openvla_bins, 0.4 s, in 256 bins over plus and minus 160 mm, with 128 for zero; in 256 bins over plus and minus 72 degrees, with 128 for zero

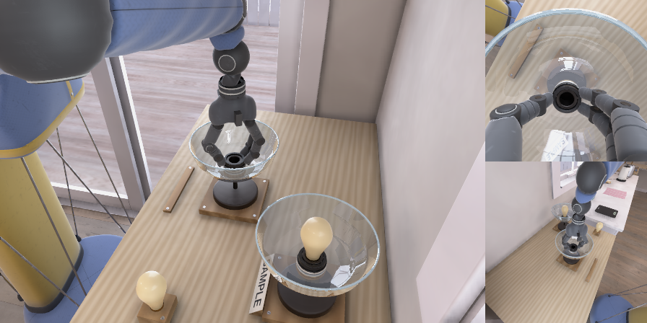R -22 -13 916, 1 78 63, 95 -20 24, 42, tips 0 -33 177, 15 31 178, -15 31 178. Base. Camera 713, -1 -78 -63

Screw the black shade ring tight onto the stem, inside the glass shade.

128 128 127 128 136 135 46 128 128 128 128 128 128 128 128 128 128 128 128
